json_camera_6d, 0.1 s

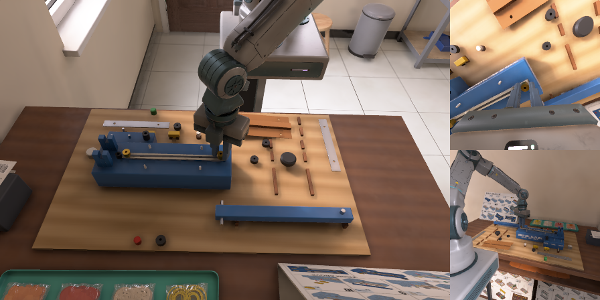R -10 6 700, -3 63 77, 90 34 -25, 17. Base. Camera 646, 3 -63 -77
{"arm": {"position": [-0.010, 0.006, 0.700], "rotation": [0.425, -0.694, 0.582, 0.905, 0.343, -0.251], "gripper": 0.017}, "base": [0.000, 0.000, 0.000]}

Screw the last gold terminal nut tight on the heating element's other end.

{"arm": {"position": [-0.010, 0.006, 0.700], "rotation": [0.225, -0.750, 0.622, 0.974, 0.190, -0.124], "gripper": 0.032}, "base": [0.000, 0.000, 0.000]}
